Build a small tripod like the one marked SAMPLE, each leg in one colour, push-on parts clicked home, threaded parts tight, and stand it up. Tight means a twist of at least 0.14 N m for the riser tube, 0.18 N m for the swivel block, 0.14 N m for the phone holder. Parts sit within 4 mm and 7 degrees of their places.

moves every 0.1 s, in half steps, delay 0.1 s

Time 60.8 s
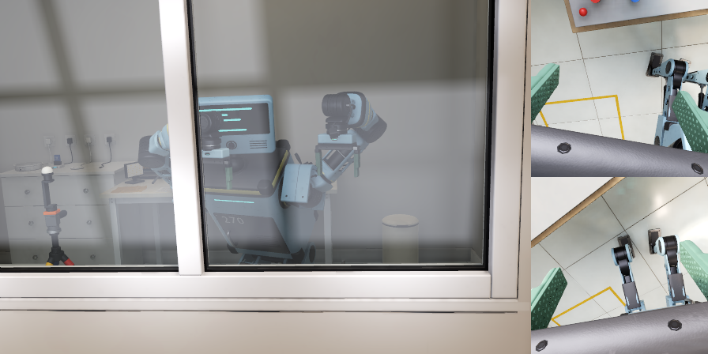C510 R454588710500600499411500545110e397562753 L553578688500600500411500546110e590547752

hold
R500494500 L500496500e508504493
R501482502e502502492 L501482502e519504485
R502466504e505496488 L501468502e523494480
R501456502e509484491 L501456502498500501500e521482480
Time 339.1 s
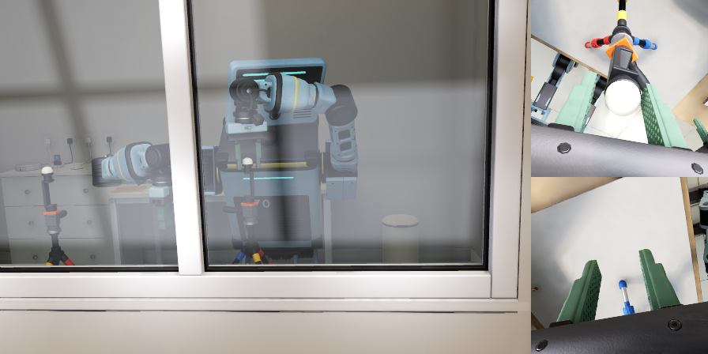C510 R420609667499600500521500598038e365573716 L487564649499600502405499470044e555524679

L500500500500396500500
L500500500500398500500e501502497
L498500501498420501500e502506495
L500500500498456501500
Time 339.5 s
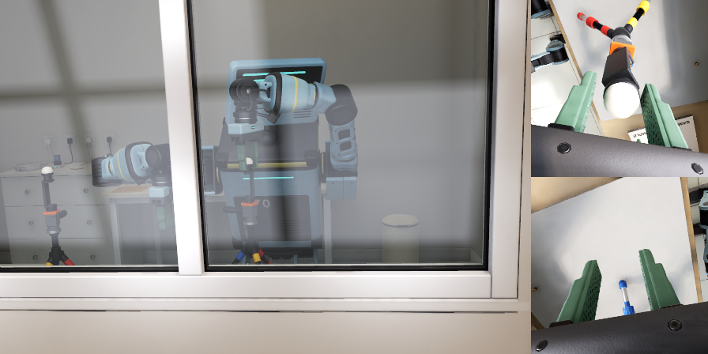C510 R420609667499600500521500598038e365573716 L487564649499600502452502412044e555524679

L500500500500482500500e502506495
hold
hold
hold
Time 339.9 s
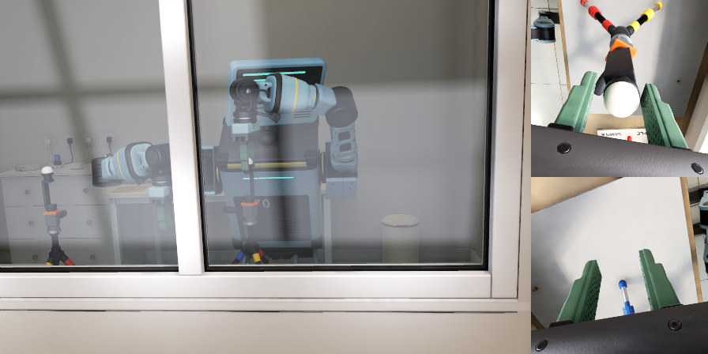C510 R420609667499600500521500598038e365573716 L487564649498600502472502404044e555525678

hold
hold
L499500498500500500497e499508494
L499500498500500500496e499508494
L499500498500500500497e500504496
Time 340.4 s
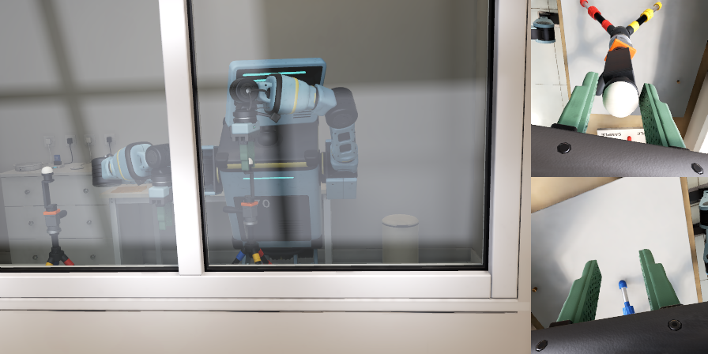C510 R420609667499600500521500598038e365573716 L486564648499600502472502404040e555526678

hold
L500500500500500500497
hold
L500500500500500500497
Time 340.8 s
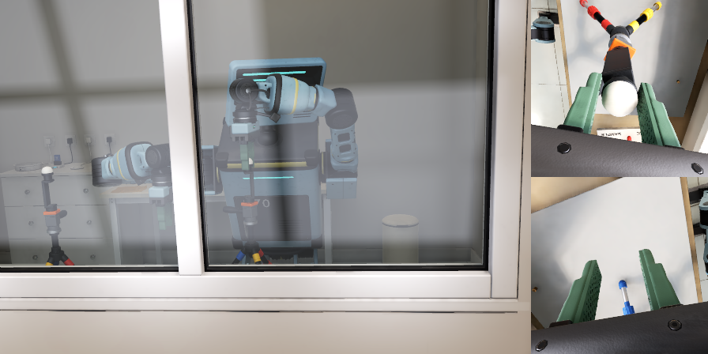C510 R420609667499600500521500598038e365572716 L486564648499600502471502404035e555526677

hold
L500500500500500500497
hold
L500500500500502500500
L500502500500516500500
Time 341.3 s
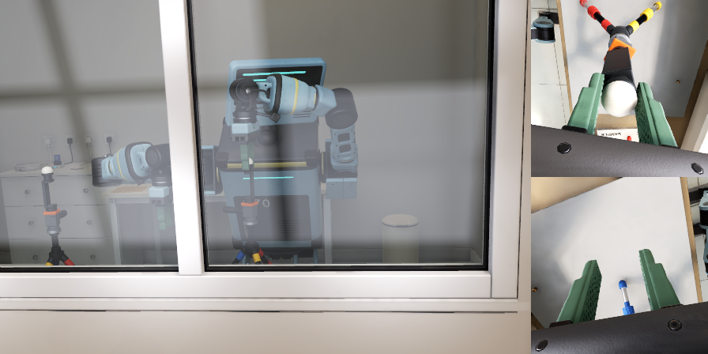C510 R420609667499600500521500598038e365572716 L486564648499600502471502404031e555526677

L500502500500536500500
L500502500500566500500
L500502500500594500500e501518486
L500502500502606499500
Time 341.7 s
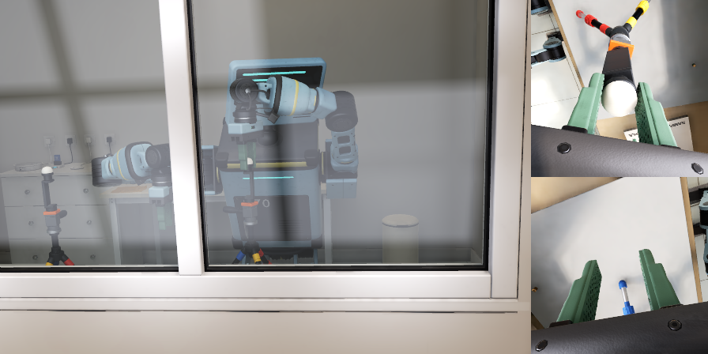C510 R420609667499600500521500598038e365572716 L487564648498600502440501420031e556528675

L499502503502610499500
L498502501500610500500e499520487
L500502500500610500500
L501502502502610499500
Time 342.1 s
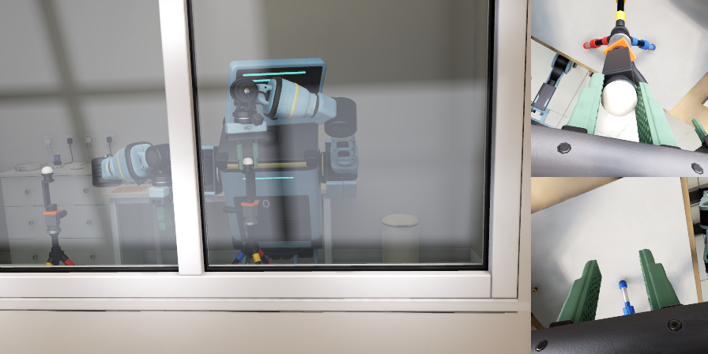C510 R420609667499600500521500598038e365573716 L487564648499600502401499489031e555533672

L498502501502610499500e496518489
L498502501500610500500
L499500503500610500500
L501500502502608499500e497518490
